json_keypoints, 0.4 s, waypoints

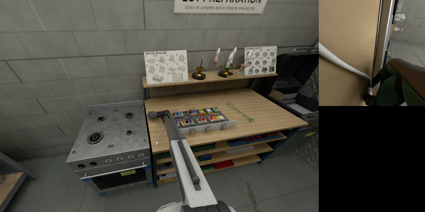R 918 35 9, 83 8 -56, -8 100 3, 0, tips 12 36 123, 16 64 122, 6 36 87, -8 32 78, -18 32 70. Base. Camera 38 151 825, 77 -18 -61, -23 -97 0
{"arm": {"points": [818.8, 25.2, 76.4, 918.7, 25.0, 9.1, 917.1, 45.0, 9.8], "thumb": [12.1, 36.0, 122.8], "index": [15.6, 63.6, 122.2], "middle": [6.4, 36.2, 86.7], "ring": [-8.4, 31.7, 77.7], "little": [-18.5, 31.9, 70.0]}, "base": [0.0, 0.0, 0.000]}

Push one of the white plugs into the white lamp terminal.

{"arm": {"points": [819.3, 25.4, 75.8, 918.9, 25.5, 8.2, 917.3, 45.4, 8.9], "thumb": [15.2, 43.7, 120.7], "index": [15.5, 68.8, 122.6], "middle": [6.4, 36.0, 86.3], "ring": [-8.4, 31.5, 77.2], "little": [-17.6, 32.1, 69.8]}, "base": [-0.2, 0.1, 0.000]}
